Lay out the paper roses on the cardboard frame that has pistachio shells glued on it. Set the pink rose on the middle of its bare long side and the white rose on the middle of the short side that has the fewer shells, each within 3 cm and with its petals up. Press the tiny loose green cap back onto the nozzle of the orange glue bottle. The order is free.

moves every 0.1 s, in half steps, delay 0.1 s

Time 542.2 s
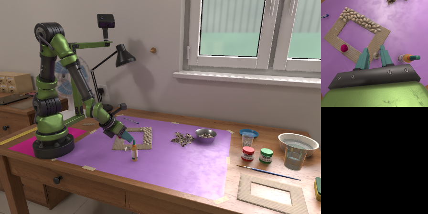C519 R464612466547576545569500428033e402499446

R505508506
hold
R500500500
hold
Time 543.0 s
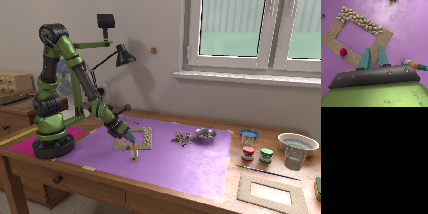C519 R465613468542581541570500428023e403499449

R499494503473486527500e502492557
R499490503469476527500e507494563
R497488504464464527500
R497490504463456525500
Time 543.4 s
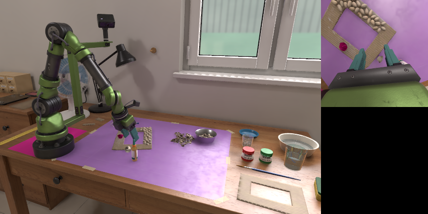C519 R465611468518595525582500443054e404498461

R494496501464444518500
R491500500470434511500
R491502500479428506500
R491502500484424504500
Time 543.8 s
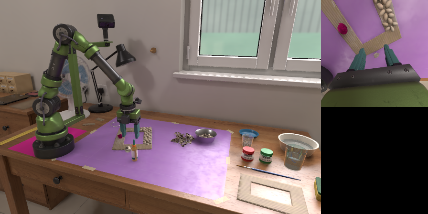C519 R464610469501600507599500488054e407499465

R490502498491424500500
R489502496495424498500
R490500494497424499500
R492500493497424499500
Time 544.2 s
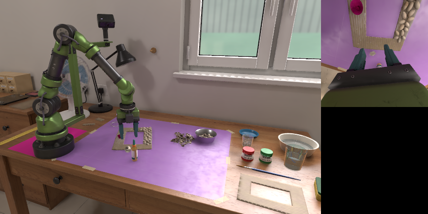C519 R461611468499600501589500545054e406498464

R490500489497424499500
R489500487499424498500
R492500488499426498500
R494500487499424498500
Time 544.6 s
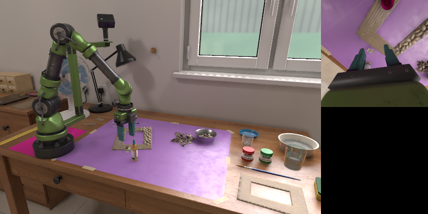C519 R459611465500600500550500587054e404498462

R495500485499424498500
R496500484499424498500
R496500484499424498500
R497500486501424497500
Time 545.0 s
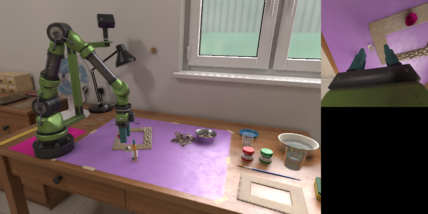C519 R458611462502600500493500600054e403497459

R499502485501424497500
R502504486501424497500
R503506487501422497500
R503508487501422497500
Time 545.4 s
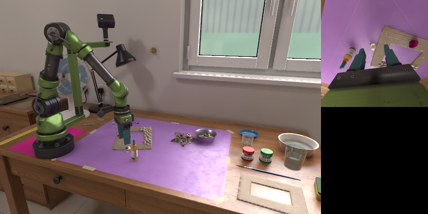C519 R459611459503600503439500579054e403498456

R504508489502424499500
R505508493502424499500
R506510495502424499500
R509508496502424499500
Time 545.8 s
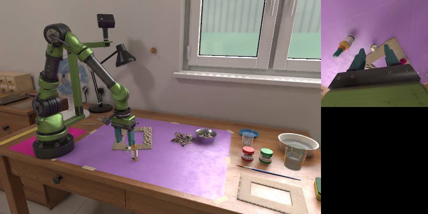C519 R460613457502600506405500532054e405499451

R508508498502424499500
R508508498502426499500
R507504501503434501500
R505502502503446501500
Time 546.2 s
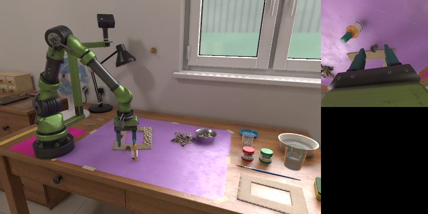C519 R461615457498600508403500477054e409502446

R505502502502460499500
R503502501500474500500
R500500500500488500500
hold
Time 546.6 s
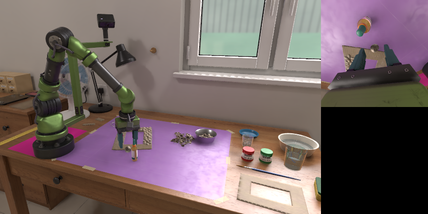C519 R462615457496600508410500456054e410503444

hold
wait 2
R500512500
R500524500500500500491
R500530500
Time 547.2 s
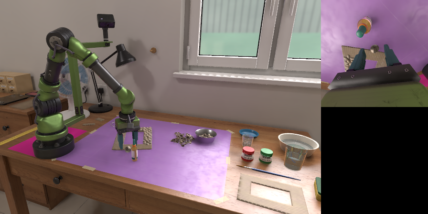C519 R462618457496600508410500456054e411504443

R500528500
R500520500
R500510500
R500504500
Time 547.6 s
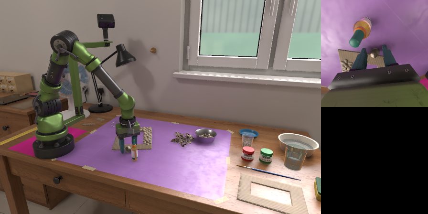C519 R462622457496600508410500456045e414506442

hold
hold
R500500500500500500477
hold
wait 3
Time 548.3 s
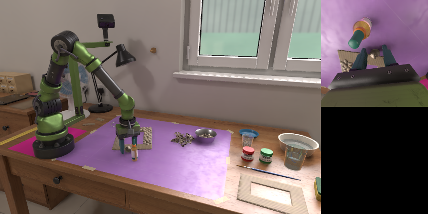C519 R462622457496600508410500456034e414506442

hold
hold
hold
hold
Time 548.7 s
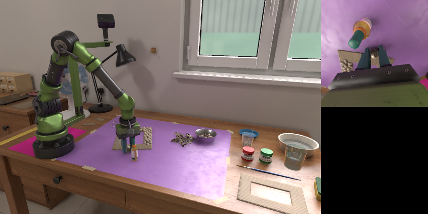C519 R462622457496600508410500456025e414506442

hold
R501486502497500499500
R501472502494500496496
R502468504485498492509
R503472505474498488500
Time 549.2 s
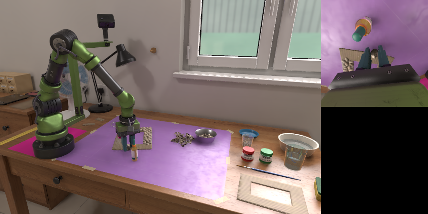C519 R462618457498600504410500456023e411503446

R504476507468498485490
R505480511469498482500
R506486513470498484500
R505490511476500487500
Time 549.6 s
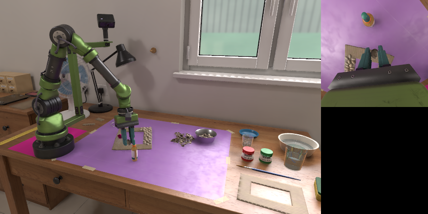C519 R463613459511598481411501454023e407499458

R503496505487500493500
hold
R500500500500500500503
R500500500500500500500
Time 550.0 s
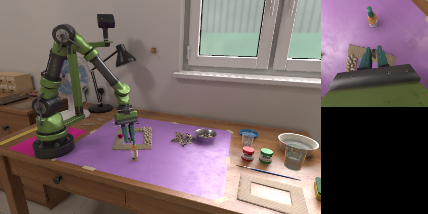C519 R464613460515595473411501454018e407499461

R503502505491500496500
R504506513479498490500
R505508515473498487500
R507506514470498486500
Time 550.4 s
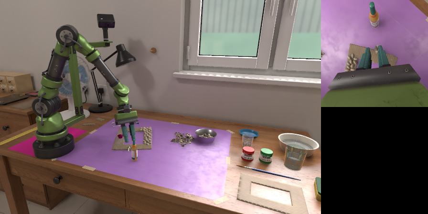C519 R465614463521589461412500453022e410500466

R506506513470498484500
R505508511470500481500
R504510512470498484500
R503512510470498484500
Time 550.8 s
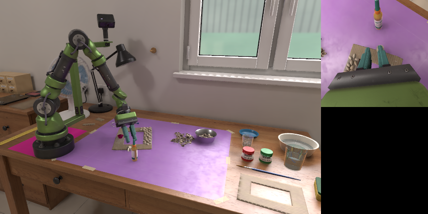C519 R466615465532575442412500452022e417505475

R503514510475498486500
R502520508484500490500
R502518504491500496500
R501512502
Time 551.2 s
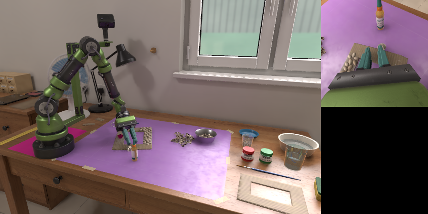C519 R466619467538563432413500451022e423511484

R500506500
hold
hold
R500500500500500500520
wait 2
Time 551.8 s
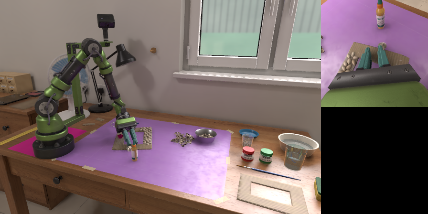C519 R466620467538563432413500451022e424512484

hold
hold
hold
R500496500
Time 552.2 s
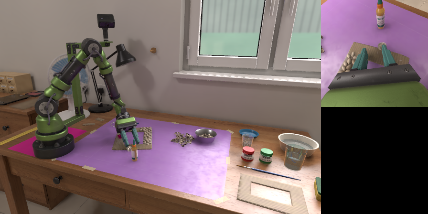C519 R466620467538563432413500451042e424512484

R500480500
R499462503
R500440513
R504428530
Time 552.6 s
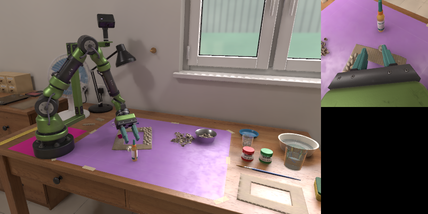C519 R466612468538563432413500451042e418507482

R515434553
R524446566
R525458563
R520470553
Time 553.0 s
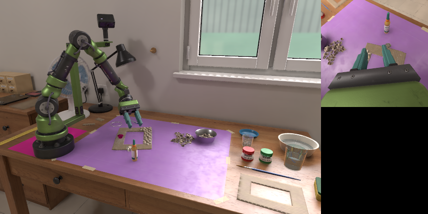C519 R471599481538563432413500451042e413504483

R513482534
R509490518
hold
R501500502
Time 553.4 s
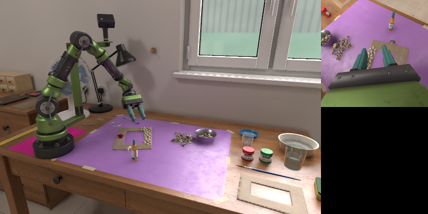C519 R473596486538563432413500451042e413505485

hold
hold
R493506486503504501511
R486514471507510501500
R480520461511518504500
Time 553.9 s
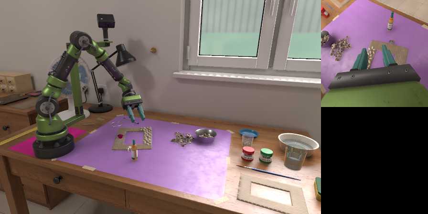C519 R471598483535565432411501454042e413504484

R477524454513522504500
R477526454518526504500
R478526457518526504500
R481526458516526505500
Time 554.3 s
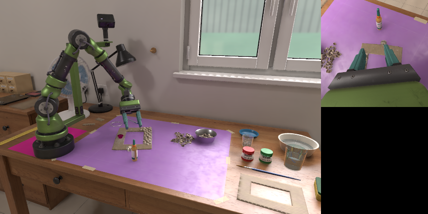C519 R466603473520574436404502472053e413503478

R483530457516526505500
R486536458516524505500
R488538459515522504500
R493532468510516502500
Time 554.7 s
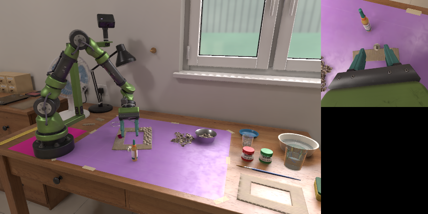C519 R463611464506582443400501491053e416504473

R497522481505508502500
R499514489
R499508494
R499504498
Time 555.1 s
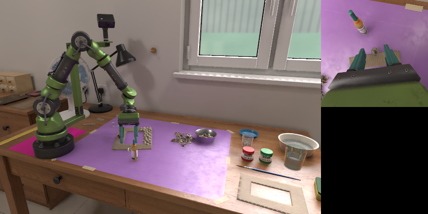C519 R462615461503583445400500494053e418505471

hold
hold
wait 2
R502510495
R502522490500500500488
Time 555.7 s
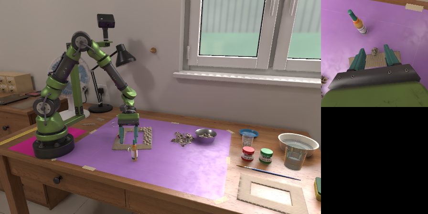C519 R463616460503583444400500494053e419505471

R503526492
R502524495
R501516497
R500510500
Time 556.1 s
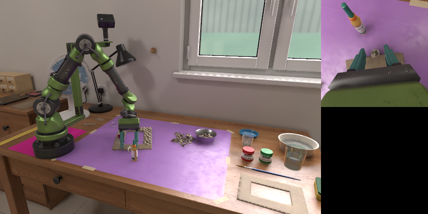C519 R463621459503583444400500494041e422508472

hold
hold
R500500500500500500482
hold
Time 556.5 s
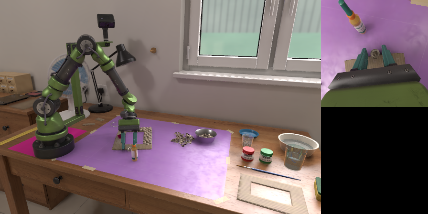C519 R463621459503583444400500494028e423508472

hold
hold
hold
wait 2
R501486506493500499500
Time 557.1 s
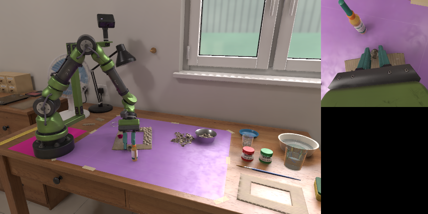C519 R463621459503583444400500494024e423508472

R504476512484500499500
R508480521477500498500
R509492527472500498500
R506502526472500498500
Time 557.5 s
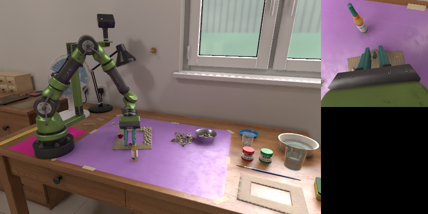C519 R464618462504575434400500494024e425511479

R505510524477500498500
R504514513487500500500
R502512504
hold
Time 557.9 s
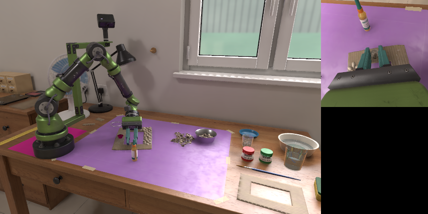C519 R465620466504565424400500494024e429517486

R500502500500500500500
hold
hold
R500500500500500500519
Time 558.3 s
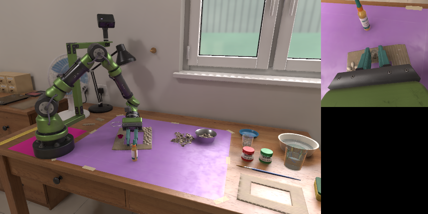C519 R465620466504564424400500494024e429517486

hold
hold
hold
hold
hold
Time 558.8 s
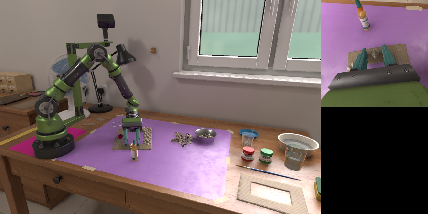C519 R465620466504564424400500494043e429517486

R500486500
R501468502
R499450507
R498436514
R498432532
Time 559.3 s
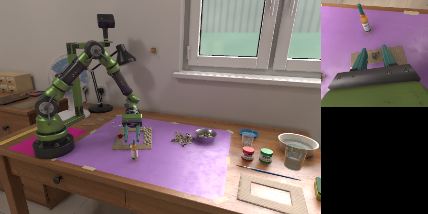C519 R465612467504565424400500494043e423511484

R497436548
R497448548
R498462541
R498476528
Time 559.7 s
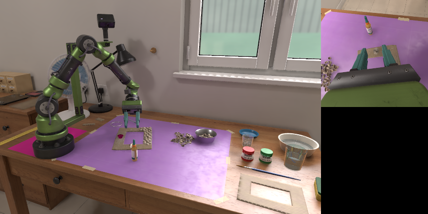C519 R465599477505565424400500494043e417508486

R498488514
R501496506
hold
hold
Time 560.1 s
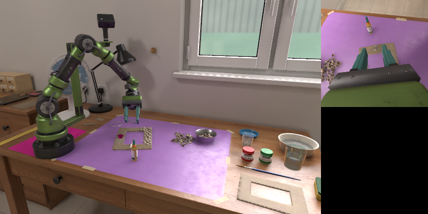C519 R464596480504565424400500494043e417508487

hold
hold
hold
hold
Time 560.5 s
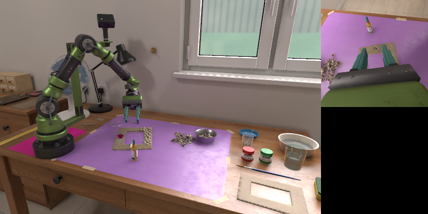C519 R464596480504564424400500494043e417508487

hold
hold
hold
hold
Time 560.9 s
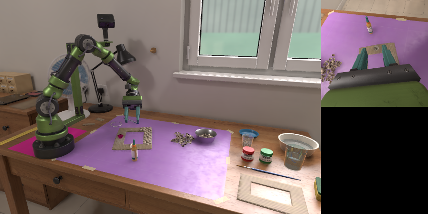C519 R464596480504564424400500494043e417508487

done
